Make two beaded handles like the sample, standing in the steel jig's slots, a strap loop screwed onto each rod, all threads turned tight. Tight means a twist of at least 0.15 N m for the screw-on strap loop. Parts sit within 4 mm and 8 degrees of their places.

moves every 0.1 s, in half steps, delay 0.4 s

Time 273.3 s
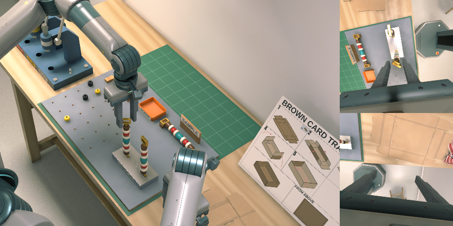C547 R525803433500600500555500416128e501762356 L483816534500600500442500419041e421736591

L496498501501342498500e494452469
L496498501500342500500
L496498501498342499500
L498496501498350499500e495450459
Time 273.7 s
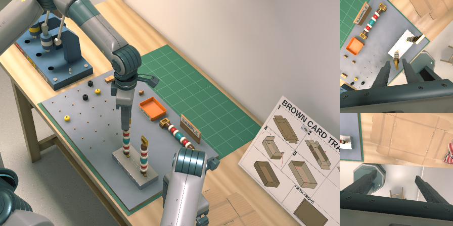C547 R525803433500600500555500416128e500762356 L483816534500600500516500401041e420728587

L498496501500360500500
L498496501500392500500
L498498499500434500500
hold
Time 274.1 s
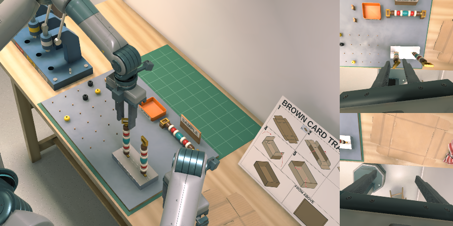C547 R525803433500600500555500416128e501762356 L483816534500600499587500451041e418720582

hold
hold
hold
L496498501500500500460
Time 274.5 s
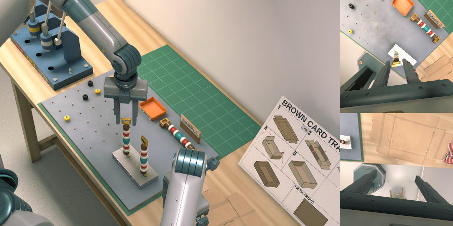C547 R525803433500600500555500416128e501762357 L483816534500600499600500496041e417714577

hold
hold
hold
L498498501500506500500
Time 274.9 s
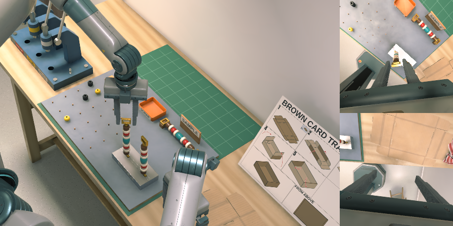C547 R525803433500600500555500416128e501762357 L483816534500600499600500497029e417714577

L498498501500538500500
L498498499500576500500
L496498501501616498500
L496498501501638498500
L498498501501650498500
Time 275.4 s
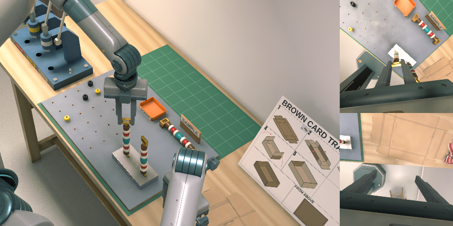C547 R525803433500600500555500416128e501762357 L483816534500600499600500495029e417715578

L498500501500656500500e512554532
L498500501500658500500
L498498499500658500500
L498498499501658498500
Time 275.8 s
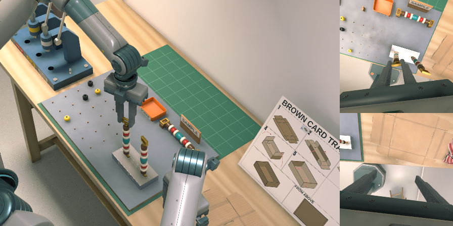C547 R525803433500600500555500416128e501762357 L483816534500600500578500437029e418723584

L498498501500658500500
L498500501498658499500e509548521
L498500501498656499500
L498500501501654498500
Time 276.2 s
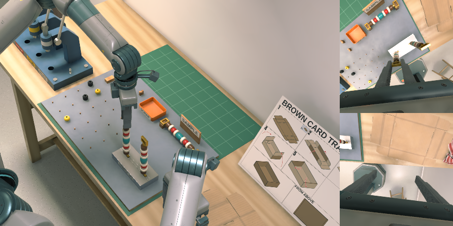C547 R525803433500600500555500416128e501762356 L483816534500600500500500400029e420731589

L496500499501652498500
L498500499501652498500
L498500501500652500500e508538510
L498500501498650499500
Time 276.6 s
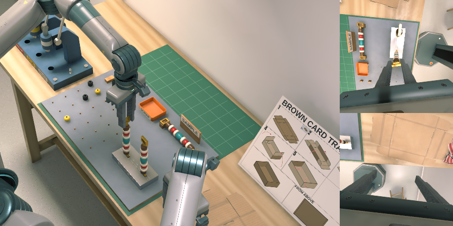C547 R525803433500600500555500416128e501762356 L483816534500600500416500446029e421738592

L498500501498650499500
L498500499500650500500
L498500499500650500500e510532503
L498500499500644500500
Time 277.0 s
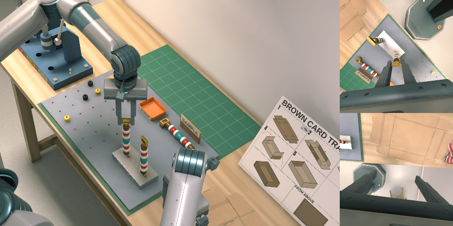C547 R525803433500600500555500416128e501762356 L483816534500600500402500519029e422745594

L496500499500634500500
L496500499501604498500
L496500501501562498500
L498500501498528499500
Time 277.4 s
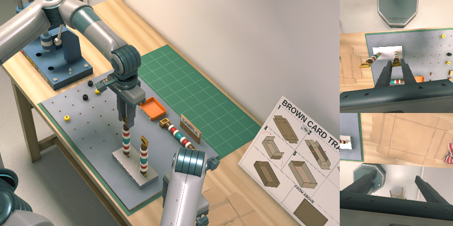C547 R525803433500600500555500416128e501762356 L483816534500600500458500591029e423750595

hold
L498500499500502500500
hold
L496500499500500500512
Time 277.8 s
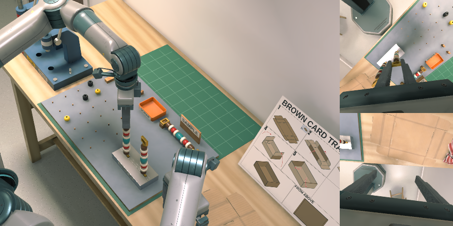C547 R525803433500600500555500416128e501762356 L483816534500600500502500600029e424753595

hold
hold
hold
L498496501501490498500
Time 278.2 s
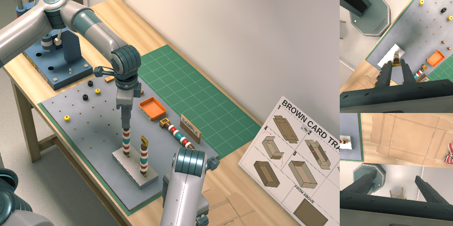C547 R525803433500600500555500416128e501762356 L483816534500600500503500600029e424753595

L498496499501458498500
L498498499500420500500e497482497
L496498499498386499500
L496498501498364499500
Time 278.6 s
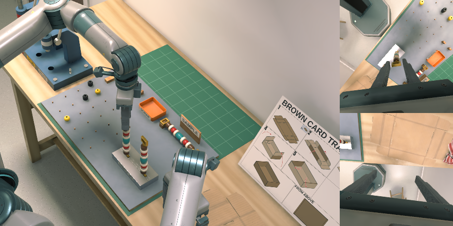C547 R525803433500600500555500416128e501762356 L483817534500600500502500600041e424753595

L496496501500354500500
L496498501500350500500e496468493
L498498499500350500500
L498498499501350498500
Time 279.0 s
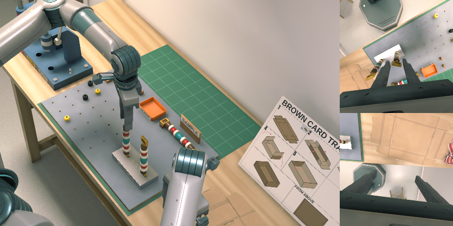C547 R525803433500600500555500416128e501762356 L483816534500600500450501587041e423750595

L498498499499350498500e494466490
L496498501499350498500
L498498501498350499500
L496498501498350499500e497462482
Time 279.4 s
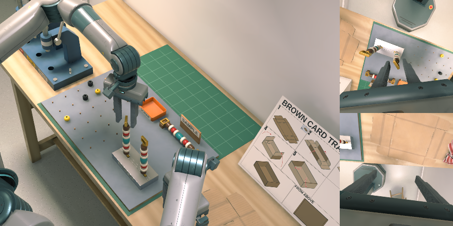C547 R525803433500600500555500416128e500762356 L483817534500600500400500509041e422744594

L498498501498348499500
L498498501500346500500
L498498501500344500500
L498498499500344500500e497454474
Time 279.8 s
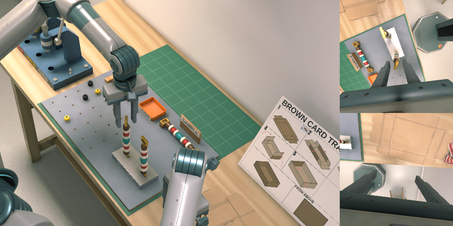C547 R525803433500600500555500416128e500762356 L483817534501600500420500439041e421738592

L496498501501342498500
L496496501501342498500
L496498501501342498500
L498498499498342499500e496450462
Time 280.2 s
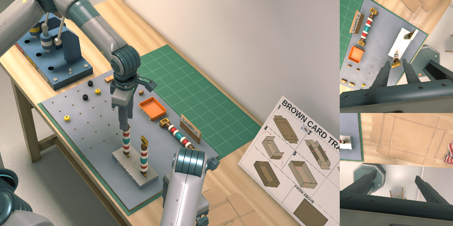C547 R525803433500600500555500416128e501762356 L483817534500600500496500400041e420731589

L498498499498350499500
L498496501500362500500
L496496501500396500500
L496498501500438500500
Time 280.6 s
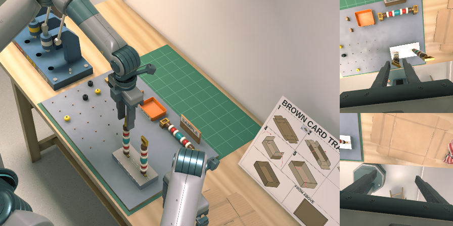C547 R525803433500600500555500416128e500762356 L483817534500600500582500443041e419722584

hold
hold
hold
hold
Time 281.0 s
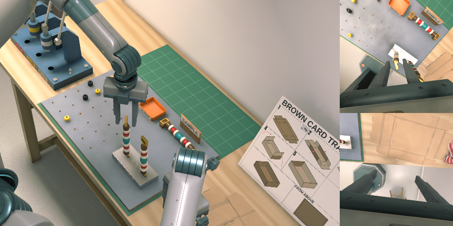C547 R525803433500600500555500416128e501762356 L483816534500600500600500496041e418716578

L498498499500500500460
hold
hold
hold
L498498501501510498500
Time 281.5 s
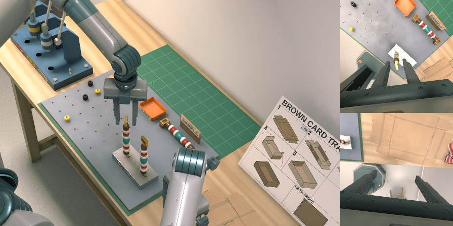C547 R525803433500600500555500416128e501762357 L483817534500600500600500497033e418715578

L496498501501542498500
L496498501500580500500
L498498501500618500500
L498498501500640500500
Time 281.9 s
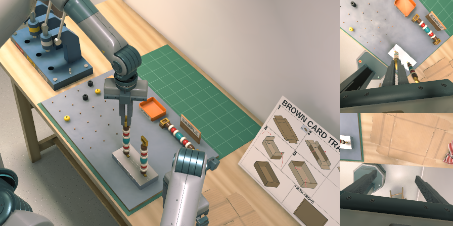C547 R525803433500600500555500416128e501762356 L483817534500600500600500497008e418715578

L498498501500652500500
L498498501500656500500e510554532
L498498501500656500500
L498498501500658500500
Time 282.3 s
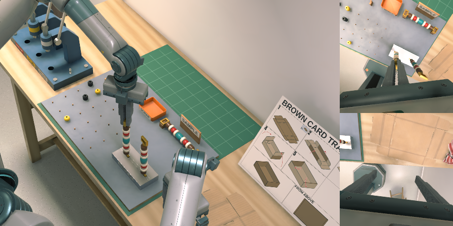C547 R525803433500600500555500416128e501762356 L483817534500600500583500444008e419722583

L498498499500658500500
L498498501500658500500e511548520
L496500501499654502500
L496500501499652502500
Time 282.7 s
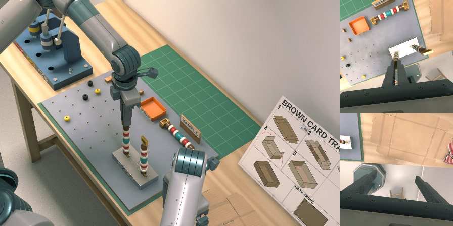C547 R525803433500600500555500416128e501762356 L483817534500600501509501400008e420730588

L496500499500652500500
L496498501499650502500e509540511
L498498501499650502500
L498500501499650502500
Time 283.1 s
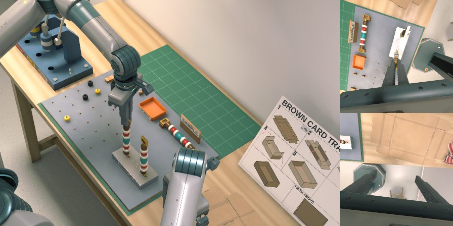C547 R525803433500600500555500416128e500762356 L483817534500600500429500430008e421738591

L496500499500650500500e511538505
L496500501500650500500
L496500501500650500500
L498500501499650502500e510532503
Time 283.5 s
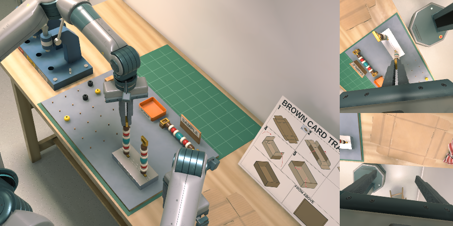C547 R525803433500600500555500416128e500762356 L483817534500600500400500508008e422744594

L498498499500644500500
L498498499502636501500
L496498499502604501500
L496498499500562500500
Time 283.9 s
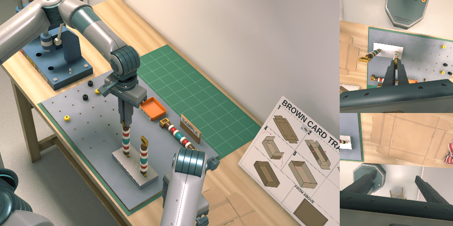C547 R525803433500600500555500416128e500762356 L483817534500600500432500573008e423750595

hold
L496498501500508500500
hold
hold
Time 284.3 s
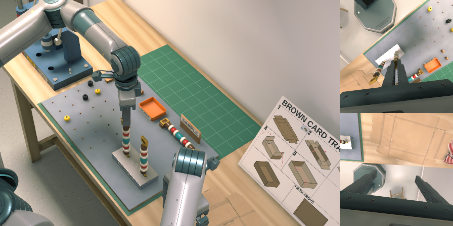C547 R525803433500600500555500416128e500762356 L483817534500600500496500600008e424753595

L498498501500500500533
hold
hold
hold
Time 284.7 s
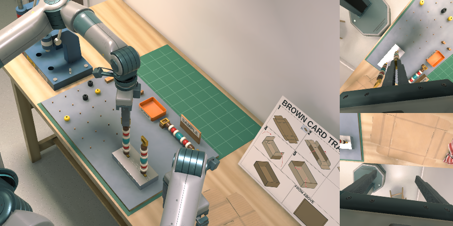C547 R525803433500600500555500416128e500762356 L483817534500600500503500600008e424753595

L496500499500492500500
L496500499500458500500
L496498499500420500500e499484496
L498498501500384500500
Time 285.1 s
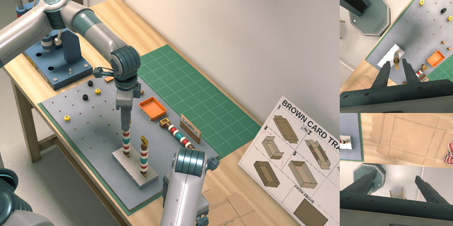C547 R525803433500600500555500416128e500762356 L483817534500600500503500600041e424753595

L498498501498366499500
L498498501499356498500e493470496
L498498501499352498500
L498498501500350500500
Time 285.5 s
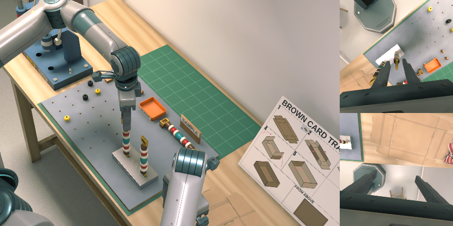C547 R525803433500600500555500416128e500762356 L483817534500600500468499595041e424751595

L498498501500350500500
L498498501498350499500e494468490
L498498501498350499500
L498496501499350498500
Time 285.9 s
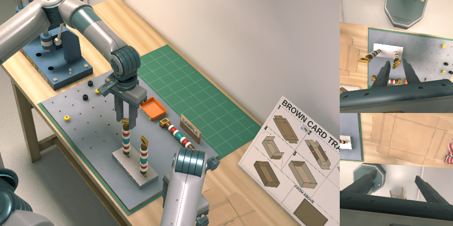C547 R525803433500600500555500416128e501762356 L483817534500600500409500541041e422746594

L496496501499350498500
L496498501500348500500e497460482
L498498499500346500500
L498498499500344500500
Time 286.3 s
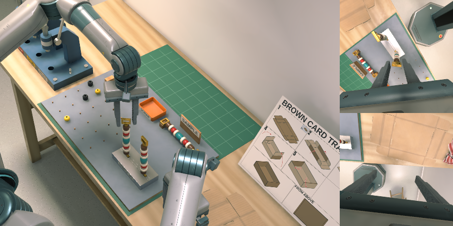C547 R525803433500600500555500416128e501762357 L483817534500600500414500449041e421741593

L498498499501342498500
L496498501499342498500e492452475
L496498501499342498500
L498496501498342499500
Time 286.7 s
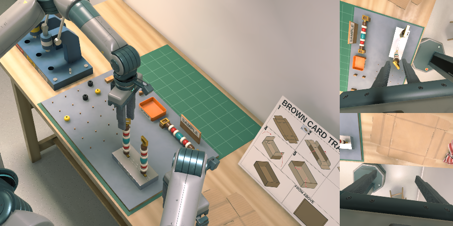C547 R525803433500600500555500416128e501762357 L483817534500600500474500404041e420734590

L498496501500342500500
L498498501500350500500
L498498501500362500500e497452460
L498498501500396500500
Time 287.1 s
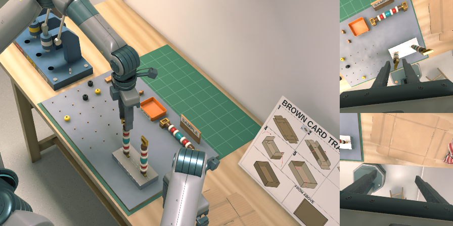C547 R525803433500600500555500416128e501762357 L483817534501600500568499426041e419725586

L498498501500438500500
hold
hold
hold
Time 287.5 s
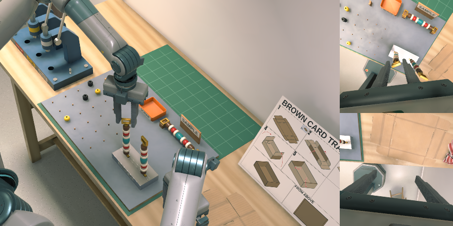C547 R525803433500600500555500416128e501762357 L483817534500600500599500485041e418718580

L496498501
hold
hold
hold
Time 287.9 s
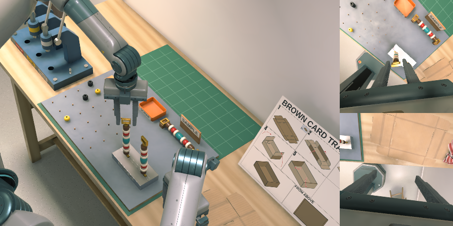C547 R525803433500600500555500416128e501762357 L483817534500600500600500497041e418716579

L496498499
hold
hold
hold
L496498501501500498460
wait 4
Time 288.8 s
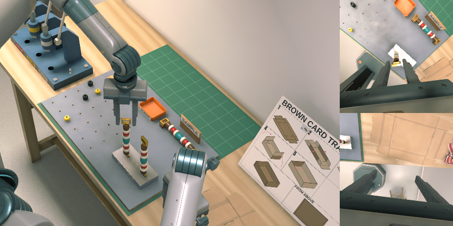C547 R525803433500600500555500416128e501762357 L483817534500600500600500497041e418716579

hold
L498498501500506500500
L498498501500536500500
L498498501500570500500
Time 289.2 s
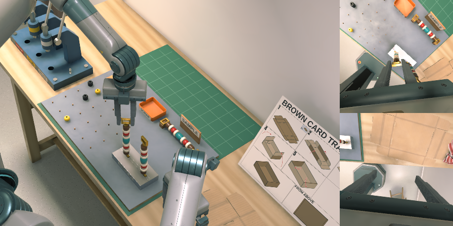C547 R525803433500600500555500416128e501762357 L483817534501600501600499497029e417716579

L498498501500602500500
L498498501500620500500
L498498499500630500500
L496498499502634501500
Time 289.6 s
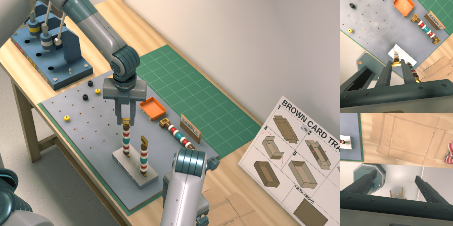C547 R525803433500600500555500416128e501762357 L483817534501600501599499487029e418718580

L496498501502636501500e510544524
L496498501502636501500
L498498501502636501500
L498498501502636501500
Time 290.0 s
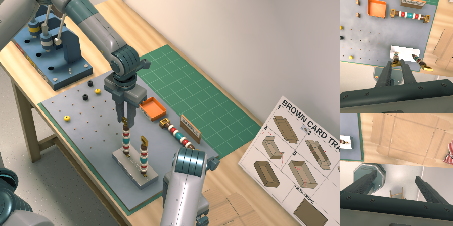C547 R525803433500600500555500416128e501762357 L483817534501600500562500422029e419726586

L498498501501636502500
L498498501502636501500e511538511
L498498501502636501500
L498498501502636501500
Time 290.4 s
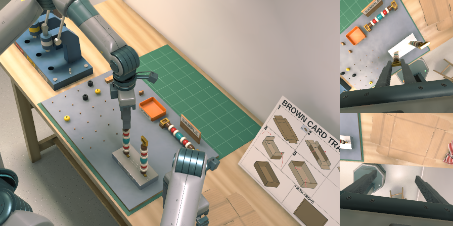C547 R525803433500600500555500416128e500762356 L483817534501600500499500400029e420732590

L498498501502636501500
L498498501502636501500e508534508
L498498501502636501500
L498498501502636499500
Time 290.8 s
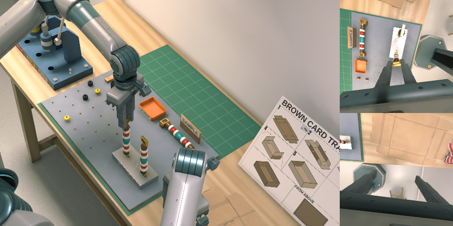C547 R525803433500600500555500416128e501762356 L483817534501600500430500429029e421739592

L498498501502636499500
L498498501500634500500e507528504
L498498501500626500500
L498498501500610500500
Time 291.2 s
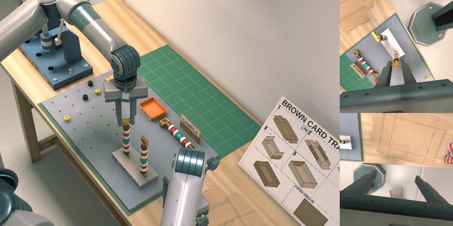C547 R525803433500600500555500416128e501762356 L483817534500600500400500498029e422744594

L496498501501574498500
hold
hold
hold
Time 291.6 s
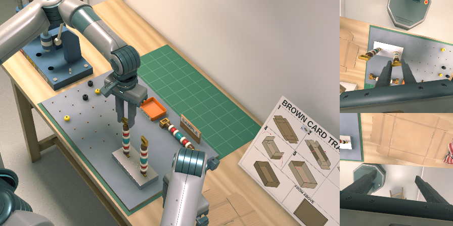C547 R525803433500600500555500416128e501762357 L483817534500600500430500571029e423749595

hold
hold
hold
L498498499
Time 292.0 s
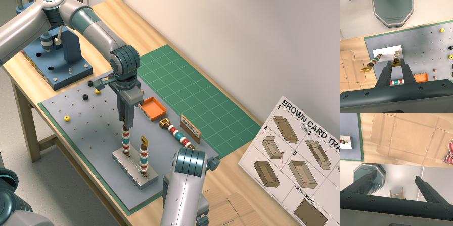C547 R525803433500600500555500416128e501762357 L483817534500600500442500581029e423750595

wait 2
L498498499501514498500
L498498499501522498500
L498498499501522498500
hold
L498498499500508500500
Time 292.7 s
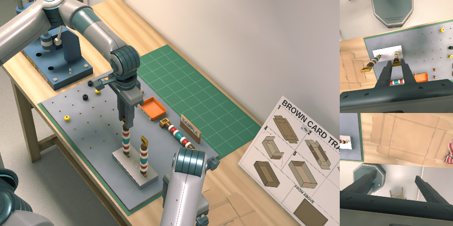C547 R525803433500600500555500416128e501762357 L483817534500600500442500582029e423750595

hold
hold
hold
L498498501501502498512
